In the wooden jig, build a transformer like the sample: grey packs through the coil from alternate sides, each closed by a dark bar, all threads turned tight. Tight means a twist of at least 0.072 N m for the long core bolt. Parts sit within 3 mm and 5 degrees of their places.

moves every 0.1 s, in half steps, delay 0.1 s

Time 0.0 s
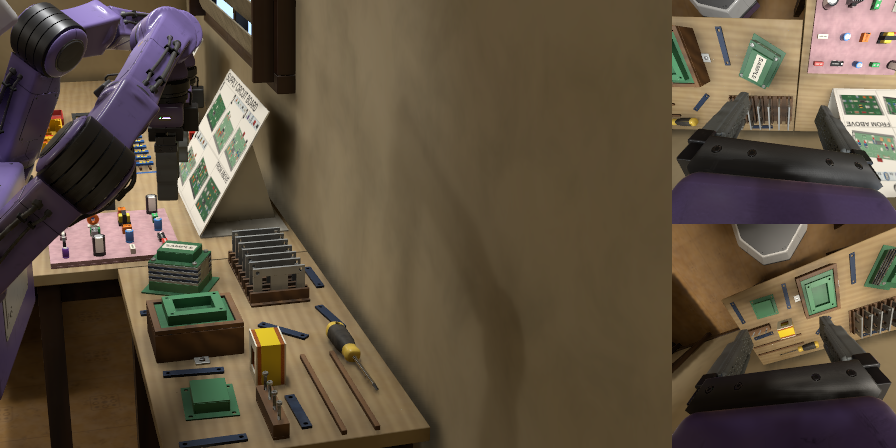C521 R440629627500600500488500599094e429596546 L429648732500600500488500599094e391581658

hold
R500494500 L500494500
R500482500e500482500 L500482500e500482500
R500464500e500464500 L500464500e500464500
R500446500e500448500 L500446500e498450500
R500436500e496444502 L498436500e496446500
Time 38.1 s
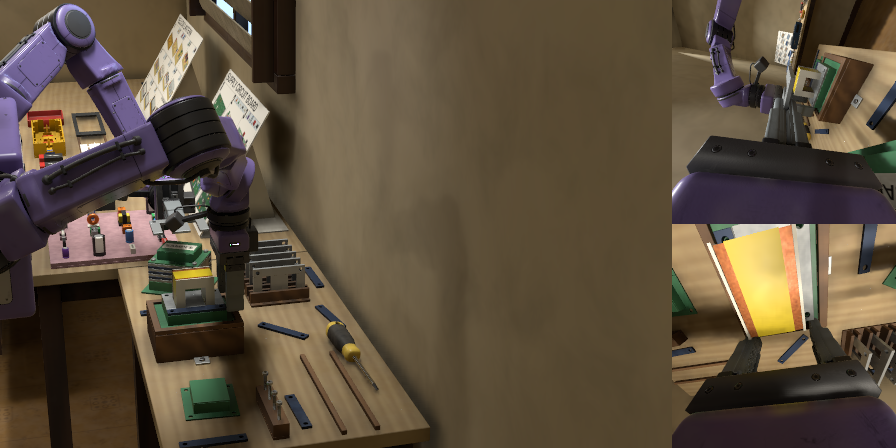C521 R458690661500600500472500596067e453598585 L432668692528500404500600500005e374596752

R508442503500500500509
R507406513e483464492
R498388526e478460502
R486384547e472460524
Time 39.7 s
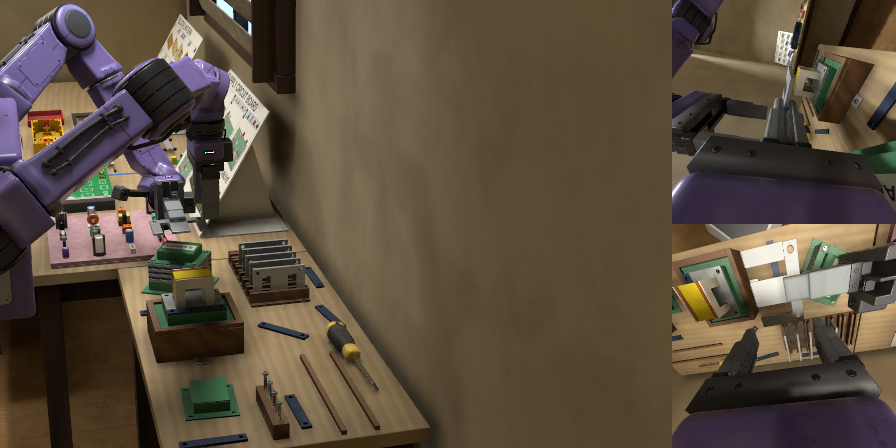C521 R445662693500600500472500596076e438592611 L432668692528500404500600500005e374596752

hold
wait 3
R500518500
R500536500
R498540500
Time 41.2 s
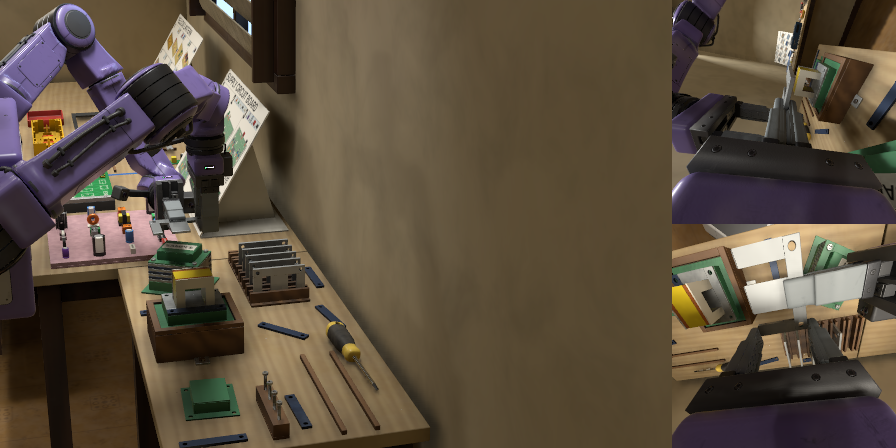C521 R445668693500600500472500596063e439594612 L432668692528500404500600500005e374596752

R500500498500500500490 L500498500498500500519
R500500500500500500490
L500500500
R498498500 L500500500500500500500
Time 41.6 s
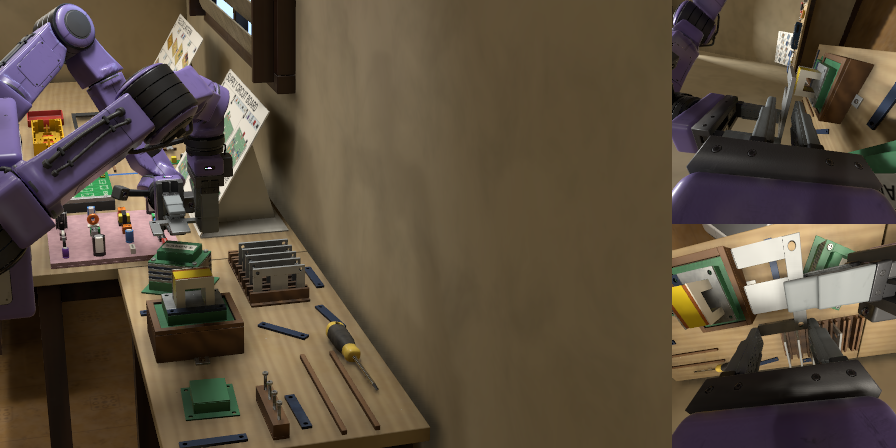C521 R445669693500600500472500596063e439594612 L432668692528500404500600500024e374596752

hold
hold
hold
hold
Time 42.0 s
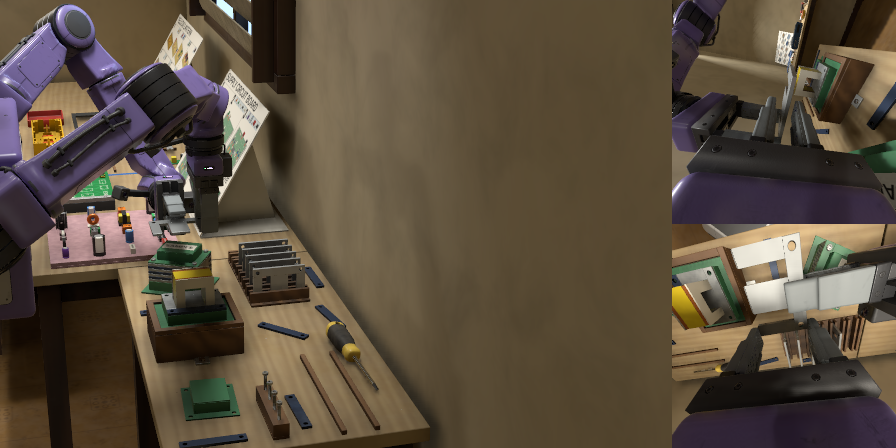C521 R445668693500600500472500596063e439594612 L432668692528500404500600500024e374596752

hold
R487496483500474500500e514502481 L492500523e494498501
R475494464500444500500e525500462 L488502551504500500500e484494503
R461494440500410502500e537500439 L491506576518500506500e485474491
R453494422498388502500e545504426 L505510583537500509500e496450474
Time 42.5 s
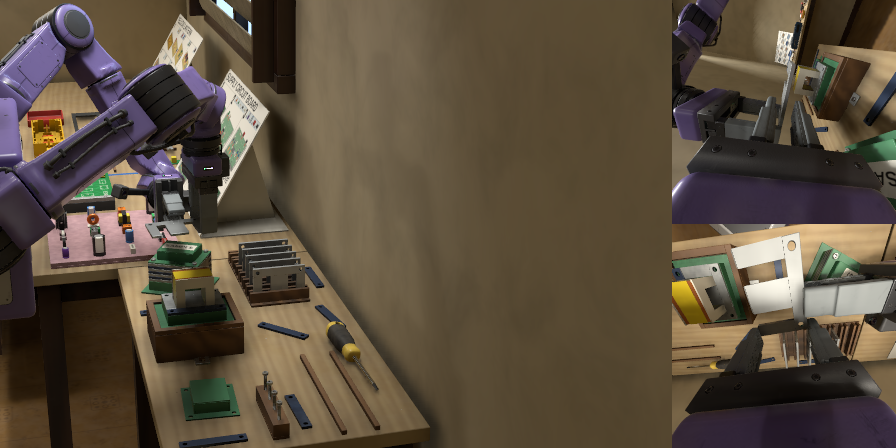C521 R442668690501600501453500588063e442593606 L431668698528501404500600501024e372595752

R452494408498374502500e549514416 L532514577559500515500e523426446
R456496400498368500500e550524412 L559518565573500520496e547414418
R463500398498366500500e546534410 L576522555582500523500
R469502397498366500500e542544409 L580524549586500525500
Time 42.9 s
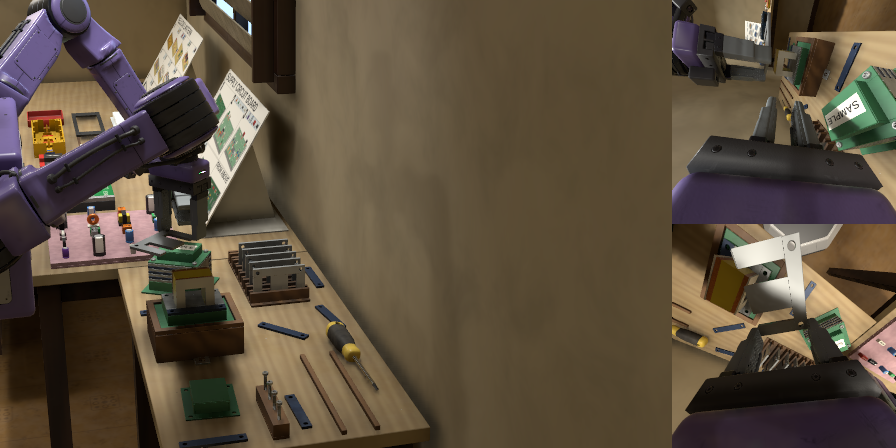C521 R434667674501600501405500532063e451597591 L437671711526536410490593535020e378581740

R473506395498366502500e538552409 L582524549586500523500
R477510396498366502500e532558408 L582522549586500523500
R483514394498364500500e526564408 L582524549586500523500
R489520395498364500500e518570405 L582524549588500524500
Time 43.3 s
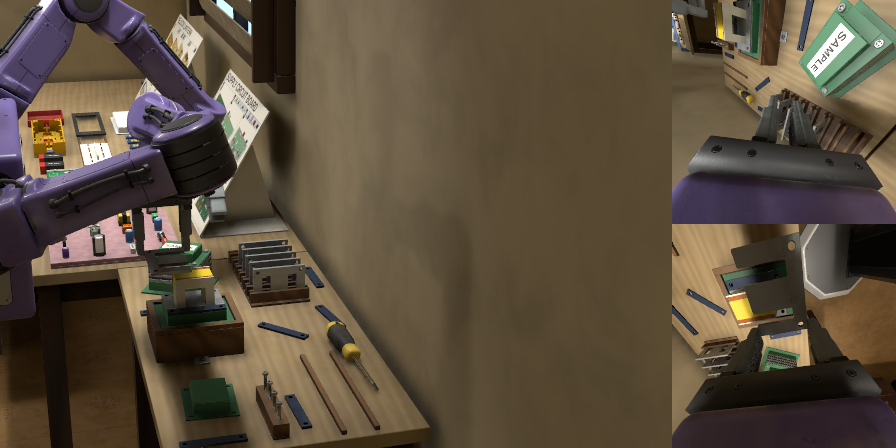C521 R430668656500600501412500453063e457607574 L451675720517579440478562576020e393574717

R501530398498366500500e510576405 L580530549586500523500
R510540405498366500500e502588408 L576534545582500521500e580548368
R528554430498366500500e498596426 L556540531565500516500e558548411
R540564459498374498500e494598449 L533544517543500510500e538538453
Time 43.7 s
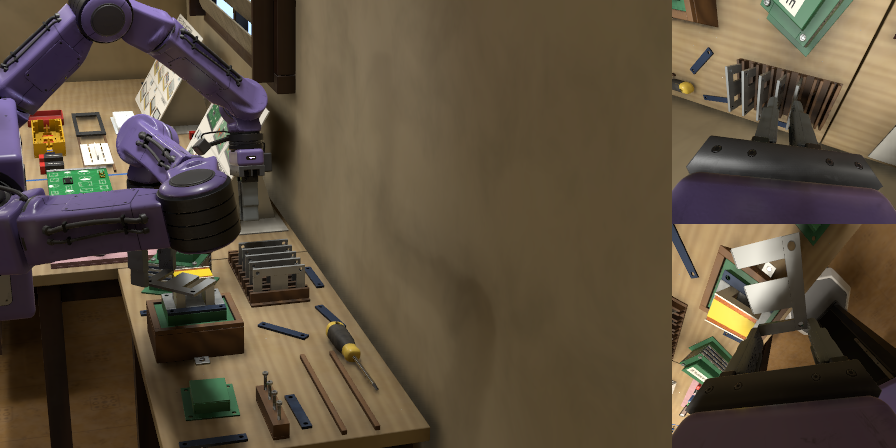C521 R431674639499600501475501403063e459622558 L464680729503599486472515595020e407580695

R535566491498408498500e495582484 L513534509522500504500e520522482
R519556512498446498500e499558508 L504520504510500501500e509510493
R505536514
hold
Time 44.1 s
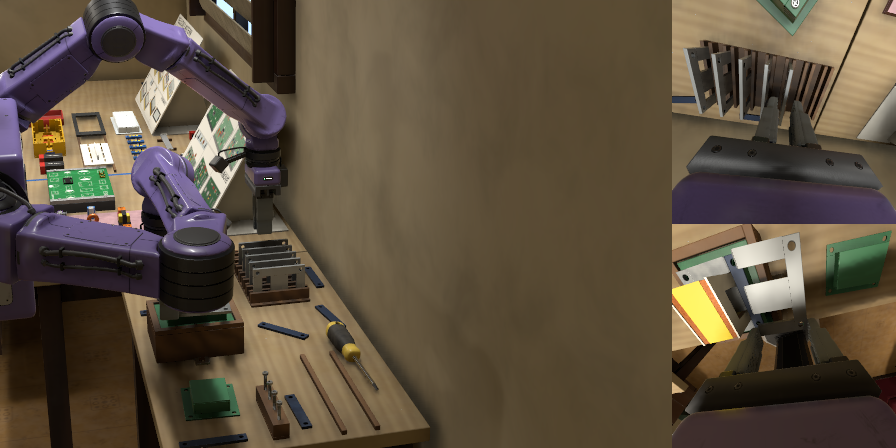C521 R436685637499600500526500404063e458634557 L467685731500600500472500596020e409583693

hold
hold
hold
L500500502
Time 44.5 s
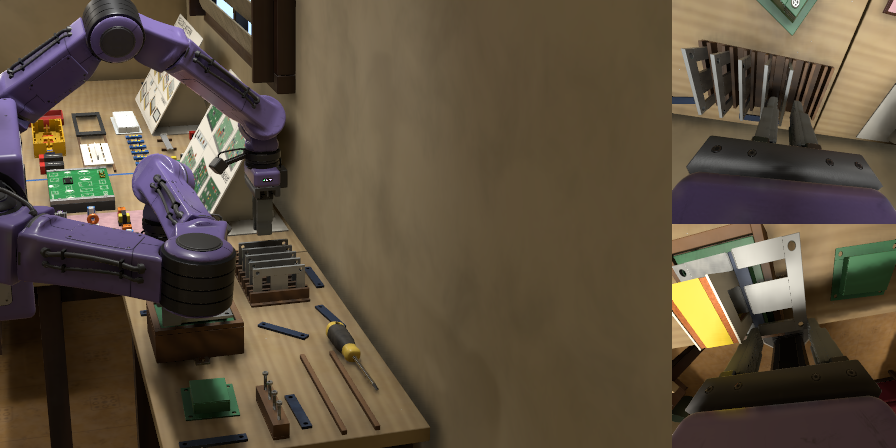C521 R436686638500600500527500404063e458634557 L467685730500600500472500596020e409583693

hold
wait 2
R500504504500498498500
R499510508
R497510514
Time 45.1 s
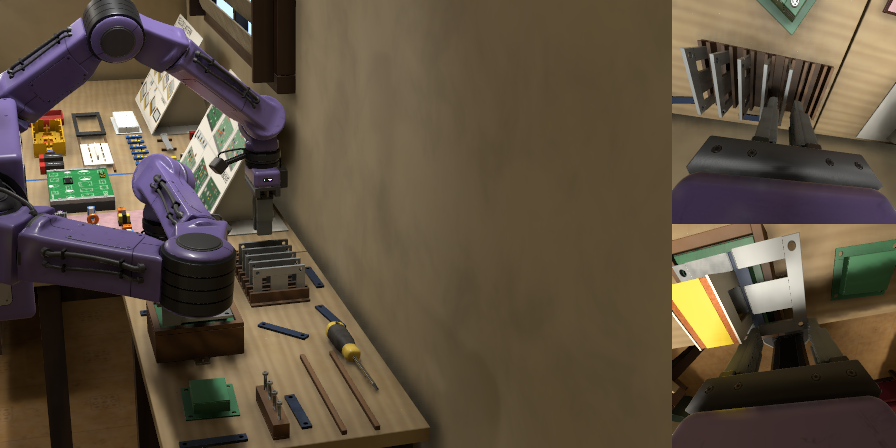C521 R436686638500600500528500404063e458634557 L467685731500600500472500596020e409583693

R494504520
R491500529
R491498537 L500502500
R488498547e506504551 L500518502e505506512
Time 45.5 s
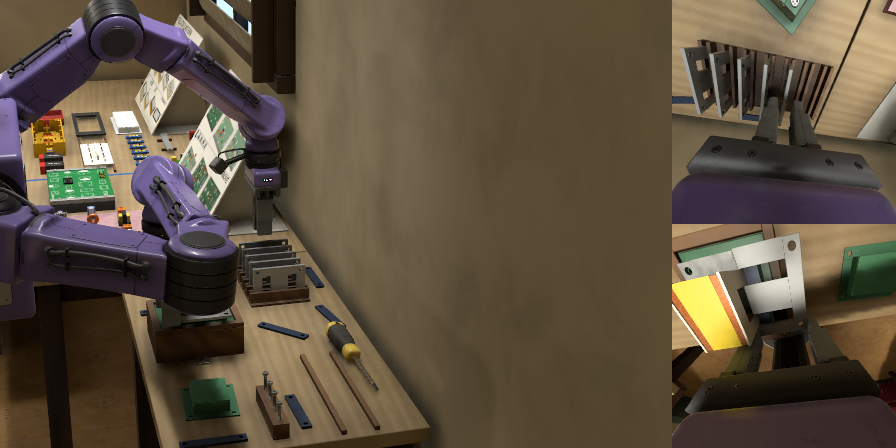C521 R435688642500600500528500404063e459634563 L467685730500600500472500596020e409583693

R486498551 L500538504e510514523
R488500543 L500548504e512520523
R491500529 L500546502e513520517
R495500516 L500534498
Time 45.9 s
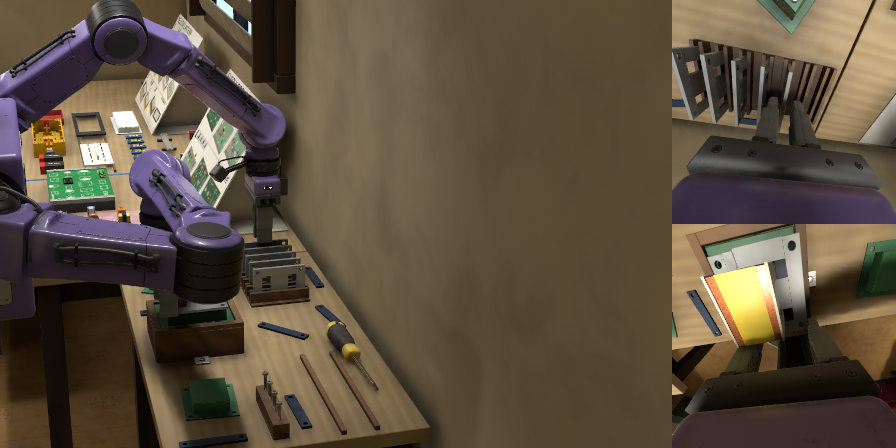C521 R432688650500600499528499404063e460635571 L467692731500600500472500596020e411586696

L500522498
R500500500 L500512500
hold
hold
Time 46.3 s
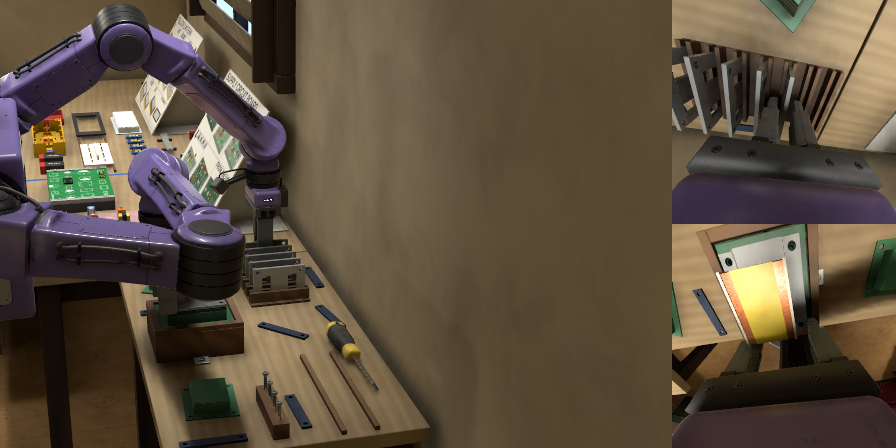C521 R432688651500600500528500404063e460635572 L467696731500600500472500596020e412587697

R500498500
R500500500500500500510 L500500500500500500480
R500500500500500500509
hold
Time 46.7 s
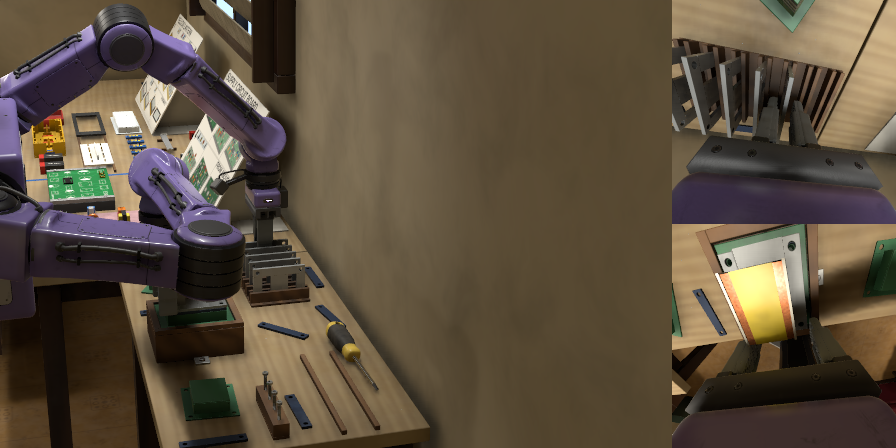C521 R432688651500600500528500404073e460635572 L467696731500600500472500596005e412587697

hold
hold
hold
R494474499 L498482500
R492444497500502500500 L498462500
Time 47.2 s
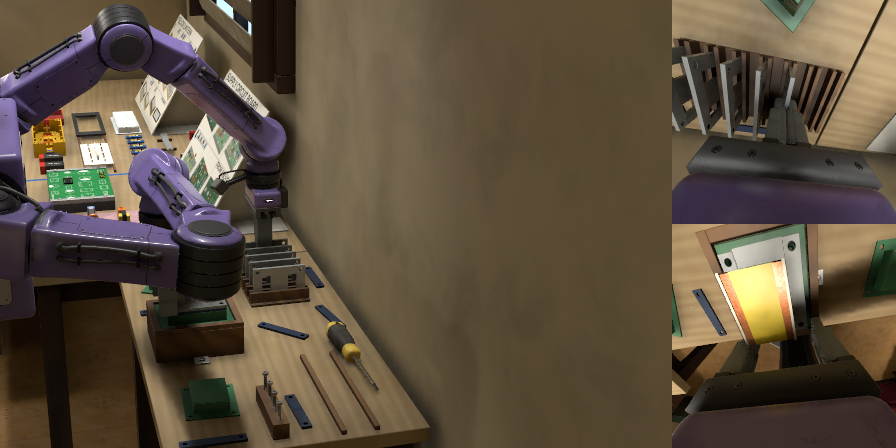C521 R432687651500600500528500404072e460635572 L467695731500600500472500596005e412587697

R494408499500514500500e504430502 L500438500e488480495
R502388504500526500460e500414504 L498428498498500500500e474466494
R525386518500536500460e495412510 L491424485476500494500e459454531
R549404532500542500463e492424517 L480424470453500488500
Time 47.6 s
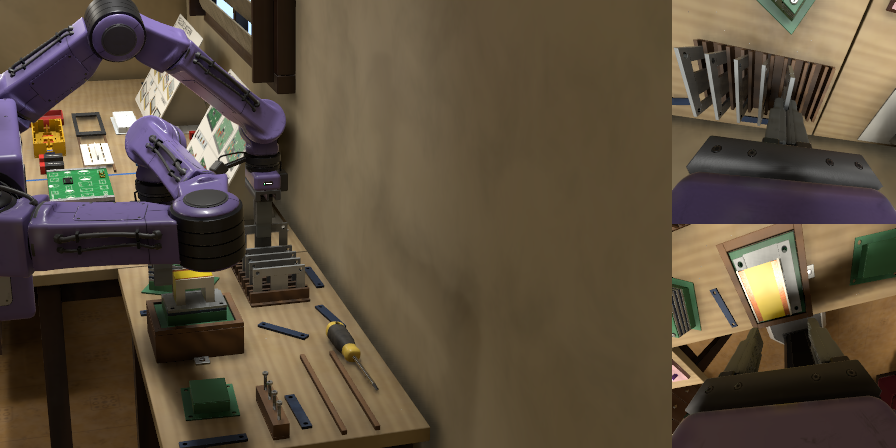C521 R433669652500600500516500401034e460621573 L467684730501600497472503596005e407581697

R576450549500544500500e496462524 L464434453433500482500
R591498558500544500500e499498534 L449444437423500479500
R599542559500544500500 L440456425420500477500
R598570555500544500500 L437464420420500477500
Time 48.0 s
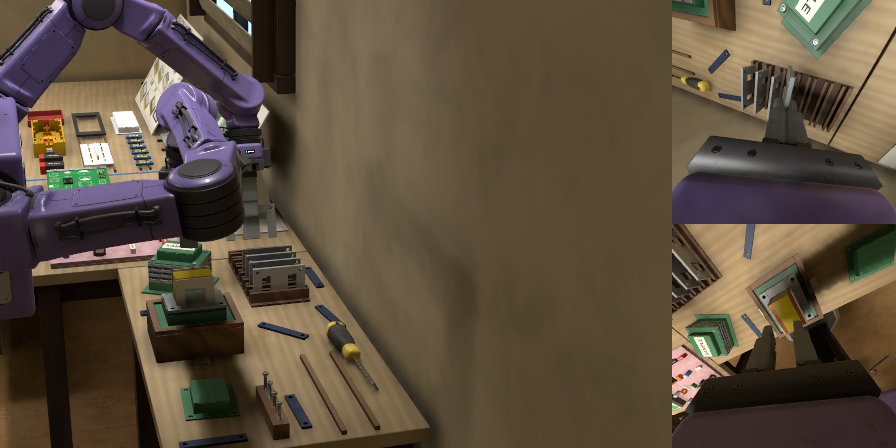C521 R447665661500600500489500401027e459617578 L459674721513589456475545586005e393573716

R590586550500544500500 L433472420420500477500
R584594547500544498500e498556544 L430476422420502477500
R576602545500544498500e494558546 L430480424420502477500
R567604540502542498500e492560542 L430482426420500479500e432582609
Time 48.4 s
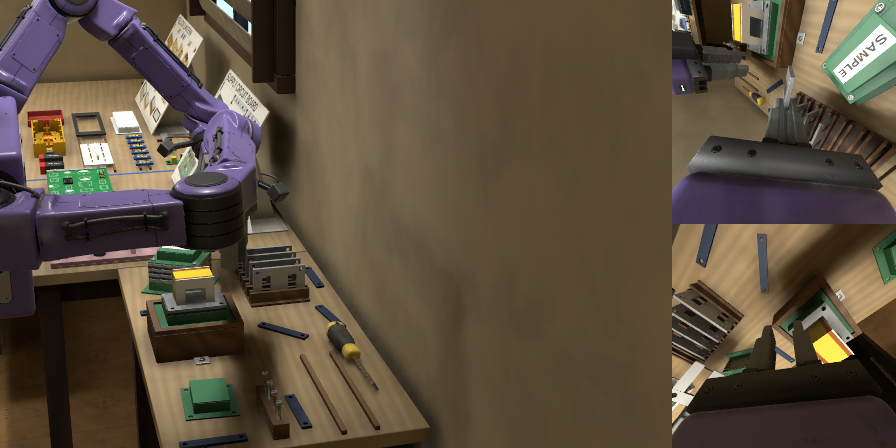C521 R462681670499600499463499407027e459626586 L447670707523557421484582555005e378578737

R548594526502532498500e491552529 L430486428420500479500e441598599
R529576515502520498500e494542518 L431488434423500479500e454604588
R512550505 L440494447435500480500e466600569
L455498462451500486500
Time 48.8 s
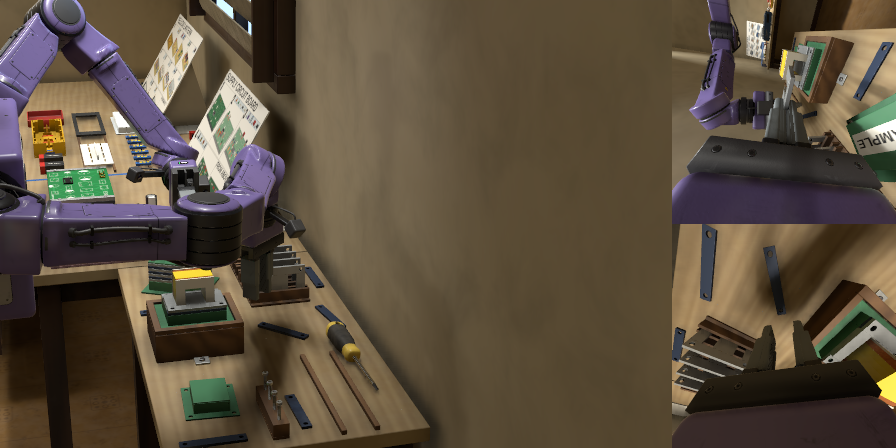C521 R469695673499600499449499414027e457633591 L436668695527514405496599513005e369595753

L474500478471500491500
L487500489486500497500
hold
hold
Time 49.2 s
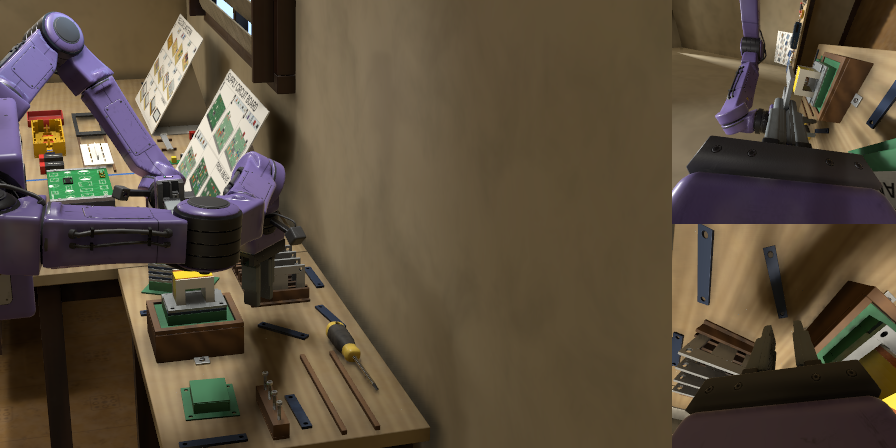C521 R469696674500600500449500414027e457634591 L433668692528500404500600500005e367601756

hold
R500520498
R502538498
R502552498
R502552498e496528504
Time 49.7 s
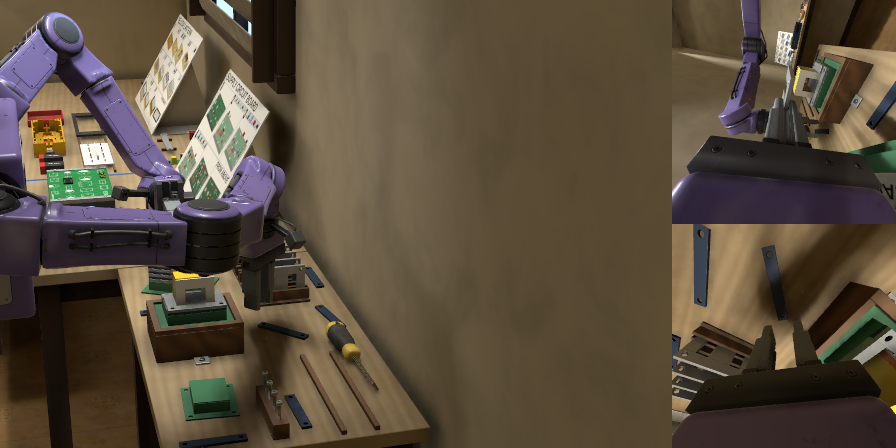C521 R469700673500600500449500414027e457636591 L432668692528500404500600500005e367601756

R500542498e496526502
R500528500e496520500
R500514500
hold
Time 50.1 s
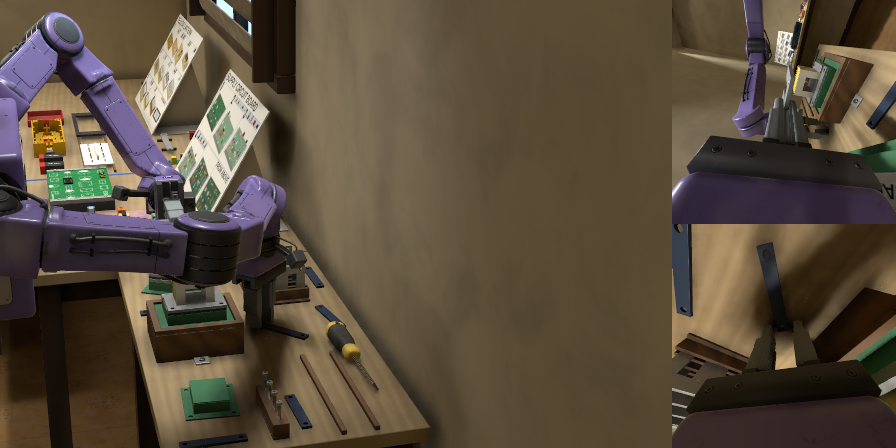C521 R469707673499600500449500414027e456640591 L432668692528500404500600500005e367601756

hold
hold
R500498500500500500473
hold
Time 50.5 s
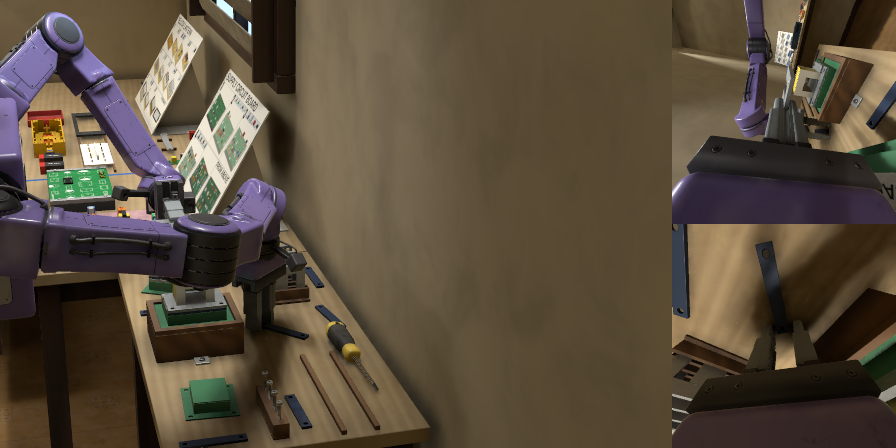C521 R469707673500600500449500414019e456640591 L432668692528500404500600500005e367601756

hold
hold
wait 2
R498476500500516500500
R498452500500536498500
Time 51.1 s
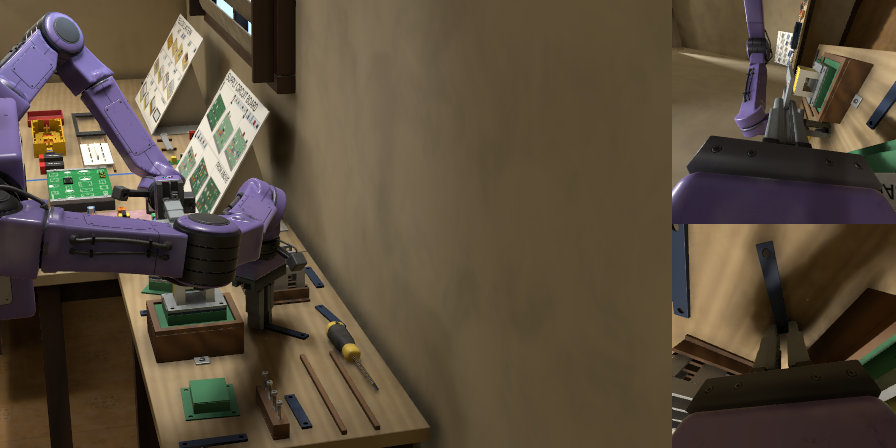C521 R469706673499600500447500415015e457639591 L433668692528500404500600500005e367601756

R494426499500570498500e508446495
R490412499500602500500e508432499
R486404499500624502500e504420500
R484400499500632502500e500412500
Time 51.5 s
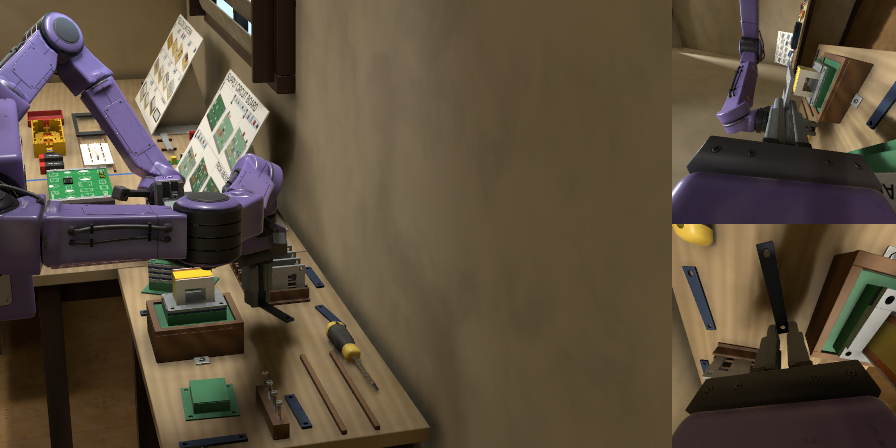C521 R468692673500600500411500454015e458628590 L432668692528500404500600500005e367601756

R480398500500634500500e494406503
R478400498500636500500e488402501
R476402498500636502500e480398502
R474402498500636502500e472396504
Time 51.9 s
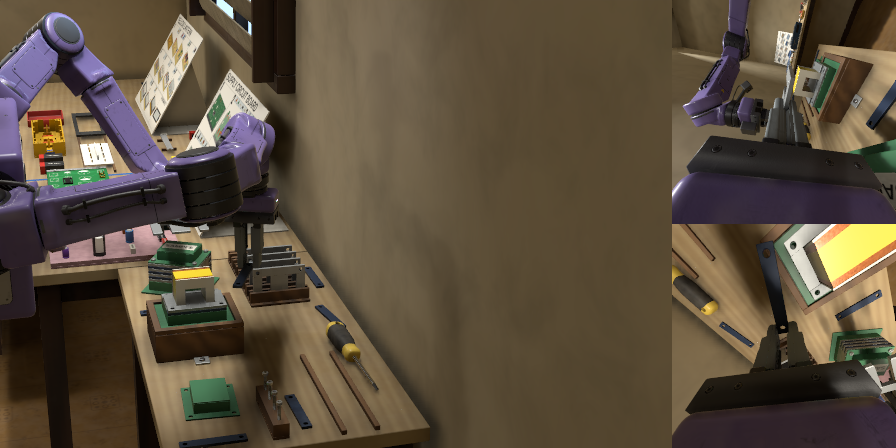C521 R464675673501600501406500534015e456611590 L433668692528500404500600500005e367601756

R468404499500636502500e464396503
R462418497500630500500e462406503
R462478495500604500500
R466548493500572502500
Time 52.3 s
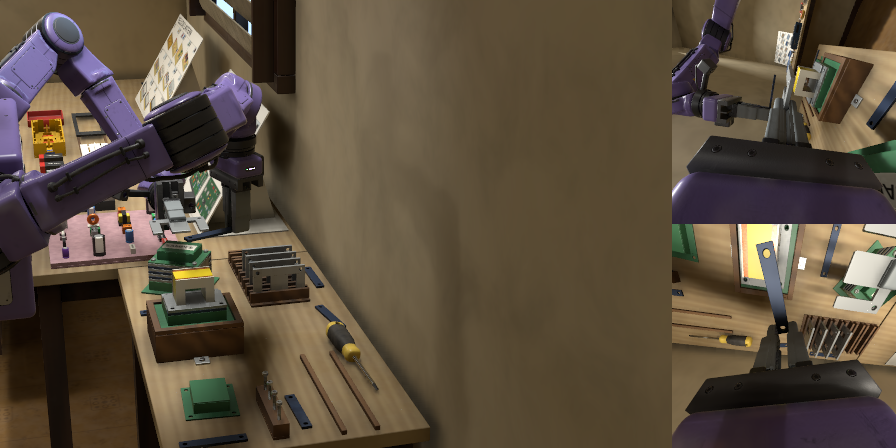C521 R458661673501600500456500590015e450595590 L432668692528500404500600500005e367601756

R479602492500538502500e509522509
R491618491500516502500e517542510
R497604486e520546502
R502578482e516536495
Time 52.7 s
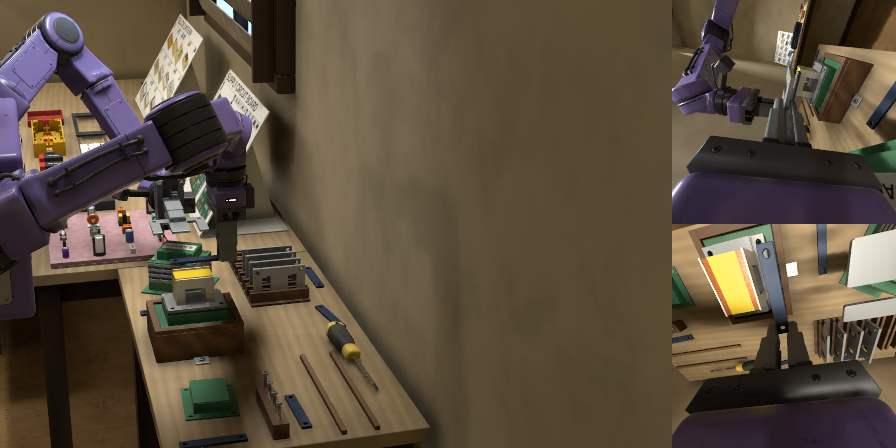C521 R456680671500600500472500596015e452600591 L433668693528500404500600500005e367601756

R501544484
hold
hold
hold
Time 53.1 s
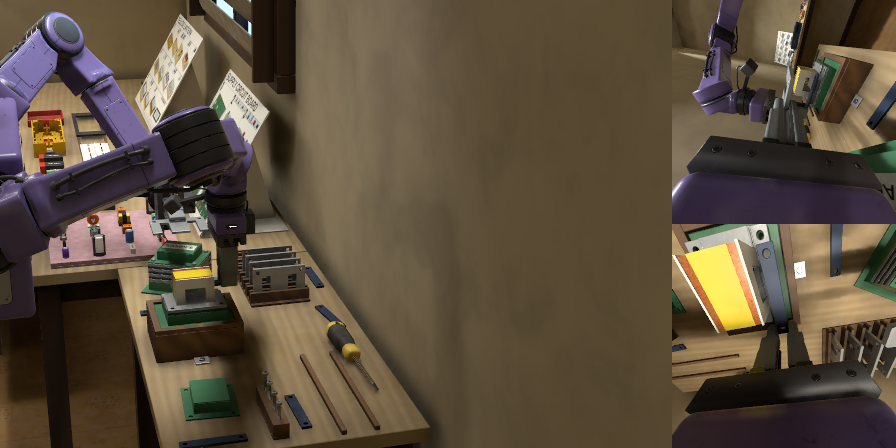C521 R456686669500600500472500596015e454603590 L432668692528500404500600500005e367601756

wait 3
R500506496
R501512494500502500500
R501514494
hold
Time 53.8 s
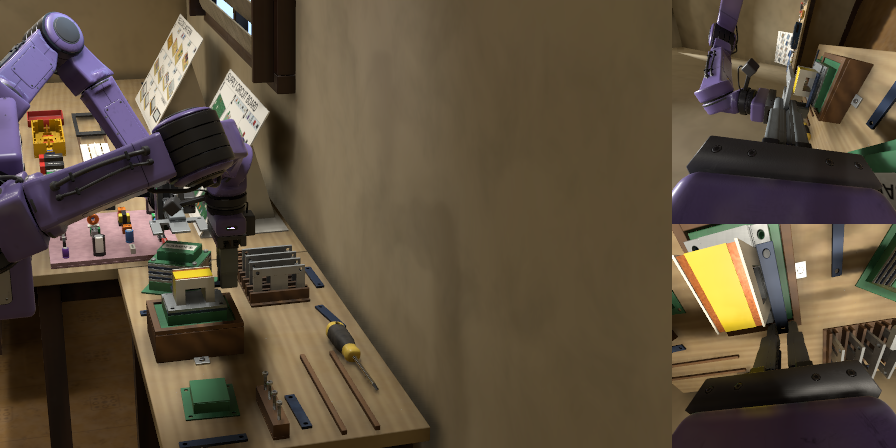C521 R456687669500600500472500596015e454603590 L432668692528500404500600500005e367601756

hold
R500500500500500500511
hold
hold
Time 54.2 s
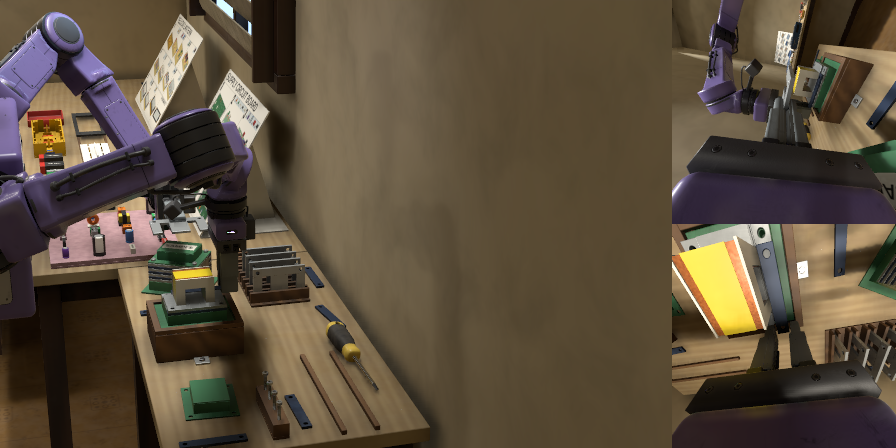C521 R456688669500600500473500596026e454603590 L432668692528500404500600500005e367601756

hold
R520502498500500500540
R537504493500498500540
R540510473500498500512e510514475
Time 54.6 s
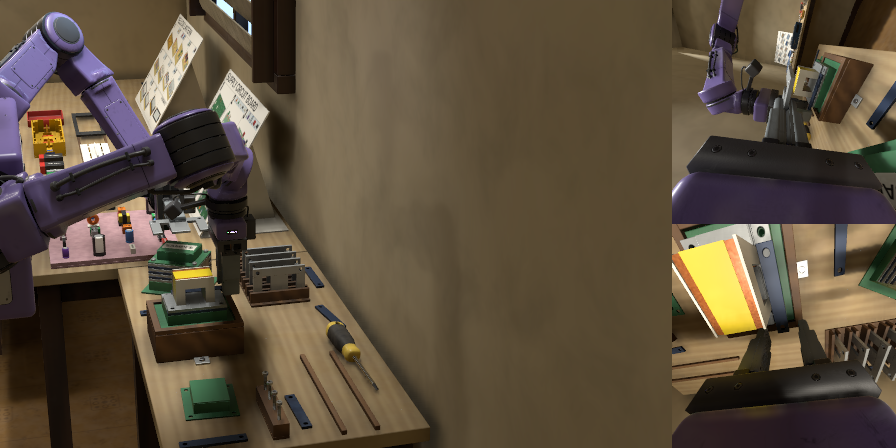C521 R458688669500600500473500596066e454604590 L432668692528500404500600500005e367601756

R528514456e512510459
R502512456
R482506470
R473500486
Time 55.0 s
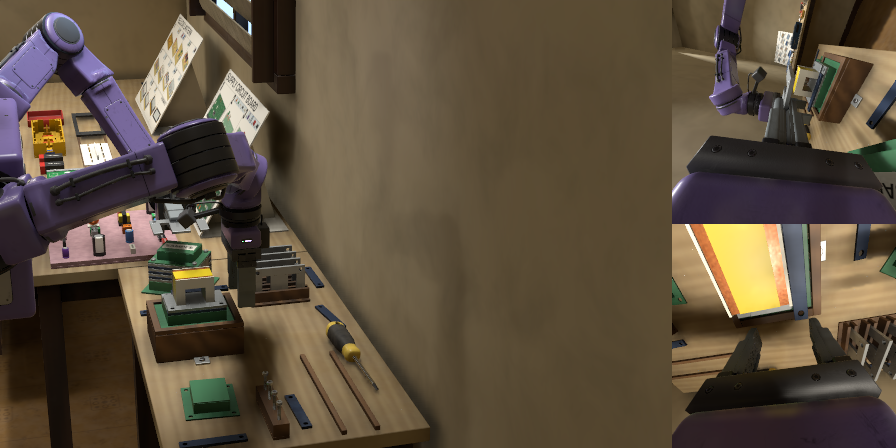C521 R462690663500600500472500596067e456605585 L433668692528500404500600500005e367601756

R477498492
R484500497
R492500497
hold
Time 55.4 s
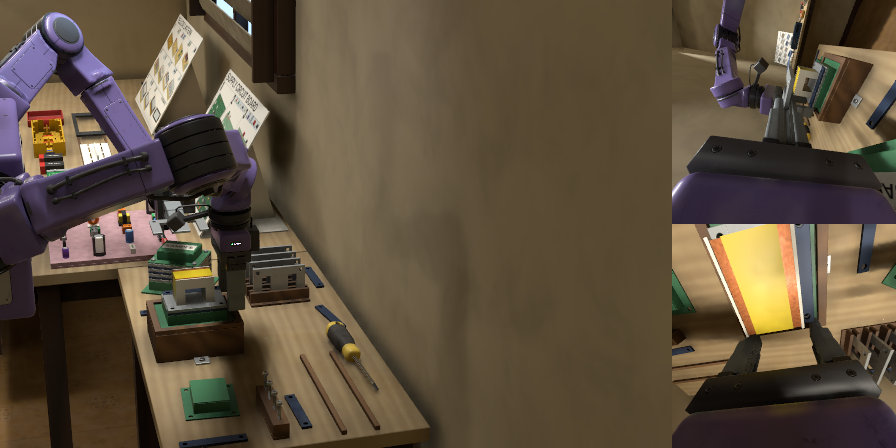C521 R458690661500600500472500596067e455603583 L432668693528500404500600500005e367601756

hold
hold
R504472500
R508444505500500500509e493478491
R507408513e486464495
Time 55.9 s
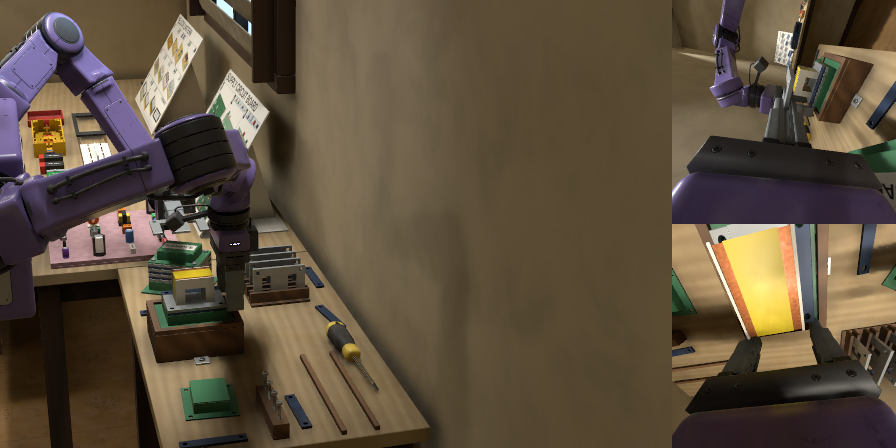C521 R458688661500600500472500596068e455601583 L433668692528500404500600500005e367601756

R500388526e481458506
R488382547e473452530
R474392568e467458553
R462410589e463468577
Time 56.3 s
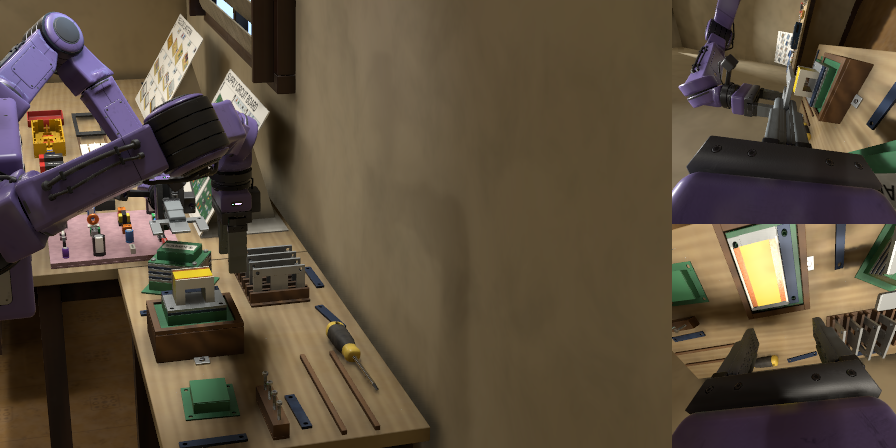C521 R458669666500600500472500596076e450594586 L433668692528500404500600500005e367601756

R453430602e460482593
R446454612e455496605
R444480610e455510605
R457512583e467520579
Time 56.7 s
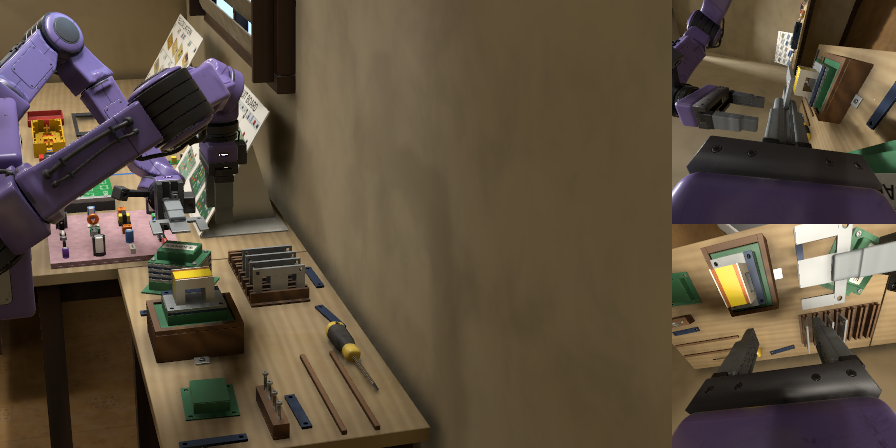C521 R450657684500600499472501596076e443592604 L432668692528500404500600500005e367601756

R474534550e484524549
R490534521
hold
hold
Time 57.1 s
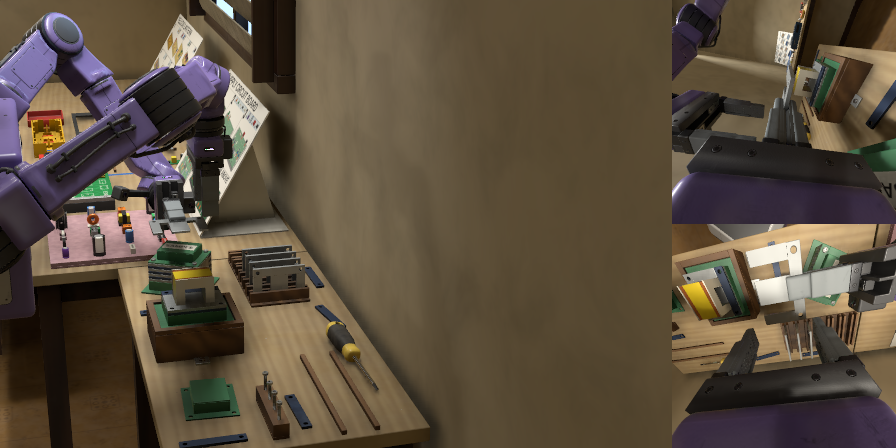C521 R445661693500600499472501596076e440595610 L432668693528500404500600500005e367601756

hold
hold
hold
hold
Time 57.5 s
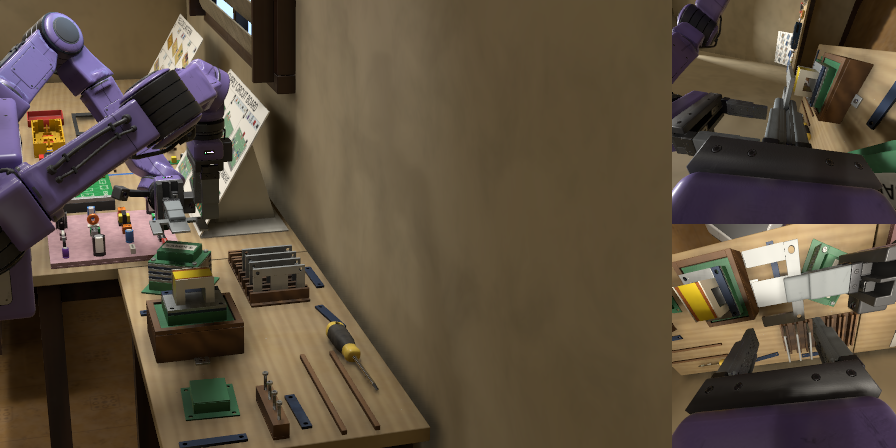C521 R445662693500600500472500596076e441595610 L432668692528500404500600500005e367601756

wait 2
R500518500
R498536502
R498540500
R498530500502500500500
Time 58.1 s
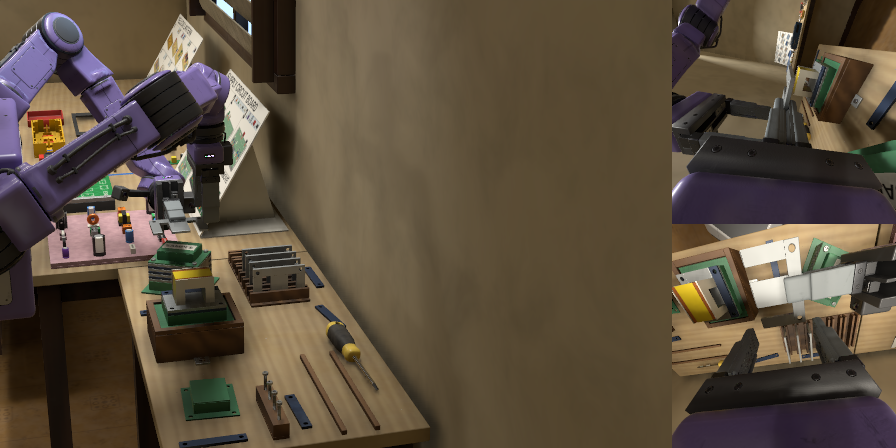C521 R445664693500600500472500596076e441596611 L432668692528500404500600500005e367601756

R500516500
hold
hold
hold
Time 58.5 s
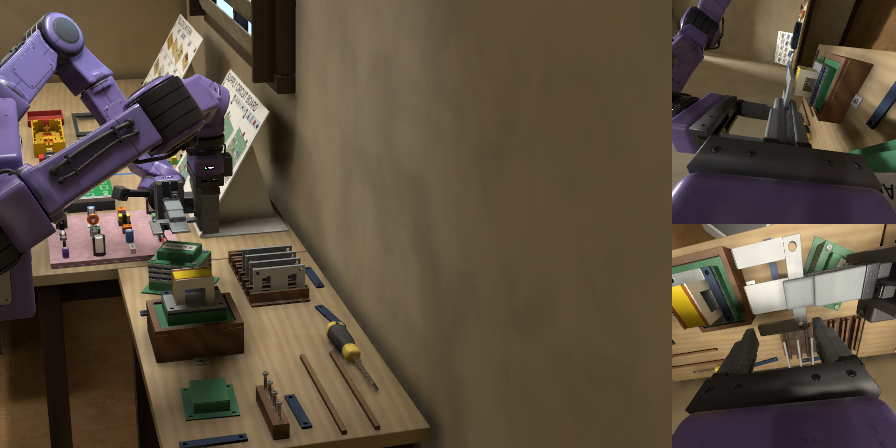C521 R445668694500600500472500596076e441597611 L432668692528500404500600500005e367601756

R500500500500500500460
R500498500500500500460
R500498500500500500460
R500498500500500500490
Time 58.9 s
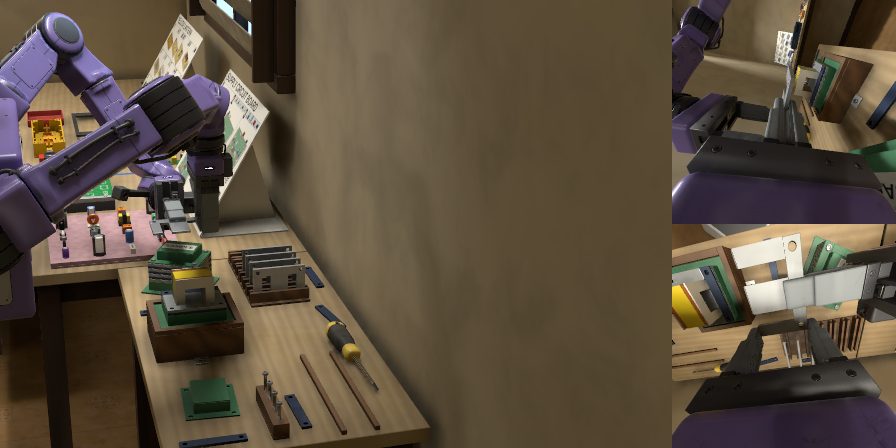C521 R445668694500600500472500596063e441597611 L432668692528500404500600500005e367601756

R500500500500502500490 L500500500500500500519
R500500498500502500490
hold
hold
hold
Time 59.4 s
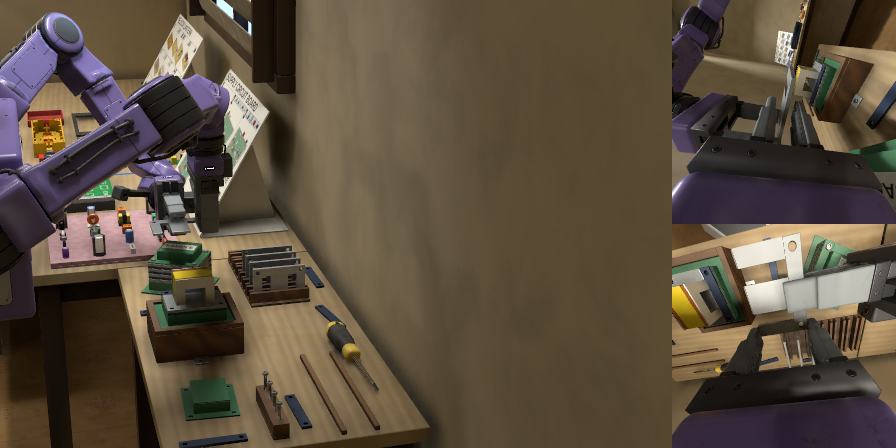C521 R445669694500600500473500596063e441597611 L433668693528500404500600500024e367601756

R498498500
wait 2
R500498500
R500500498 L498498502
R505506484e511504485 L492500523
R509516467e521502470 L488500549502500500500
R515530445e530500452 L496506572518500506500
